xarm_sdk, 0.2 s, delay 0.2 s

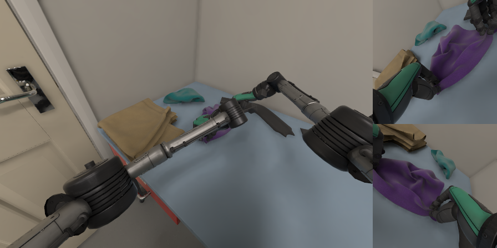R 715 -296 818, -5 9 -99, 71 70 3, 0, tips 15 36 125, 21 51 126, 9 52 125, -13 47 121, -28 49 109. L 580 -131 817, 2 1 -100, -92 -39 -2, 2, tips 16 -36 125, 21 -53 126, 3 -53 125, -12 -47 121, -27 -49 109. Base. Head -5 28. Camera 184 -8 1225, 76 -8 -65, -9 -100 2
right.set_servo_cartesian([715.3, -296.3, 817.8, 178.2, -5.8, 134.9])
right.set_gripper_position(3)
right.move_thumb(15.2, 36.2, 125.2)
right.move_index(21.2, 51.4, 126.0)
right.move_middle(8.7, 51.8, 125.4)
right.move_ring(-12.7, 46.9, 121.2)
right.move_little(-27.8, 49.2, 109.5)
left.set_servo_cartesian([580.3, -131.3, 817.1, -178.6, -0.2, -67.3])
left.set_gripper_position(17)
left.move_thumb(16.2, -36.3, 124.7)
left.move_index(21.5, -53.0, 126.2)
left.move_middle(3.3, -53.4, 125.3)
left.move_ring(-12.3, -46.7, 121.4)
left.move_little(-27.1, -49.0, 109.5)
base.move(0.0, 0.0, 0.0)
head.move(-5.0, 27.9)

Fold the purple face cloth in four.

right.set_servo_cartesian([709.1, -303.0, 848.1, 175.5, -6.0, 134.7])
right.set_gripper_position(0)
right.move_thumb(22.0, 83.1, 97.4)
right.move_index(18.3, 24.7, 111.7)
right.move_middle(5.3, 39.8, 118.7)
right.move_ring(-12.6, 47.2, 121.6)
right.move_little(-27.7, 50.1, 109.4)
left.set_servo_cartesian([574.7, -136.2, 845.9, -176.0, 1.2, -67.6])
left.set_gripper_position(0)
left.move_thumb(21.9, -80.3, 99.1)
left.move_index(18.4, -27.0, 113.0)
left.move_middle(4.9, -39.7, 118.3)
left.move_ring(-12.3, -46.6, 121.4)
left.move_little(-27.1, -49.4, 109.5)
base.move(0.0, -0.1, 0.0)
head.move(-4.9, 28.0)
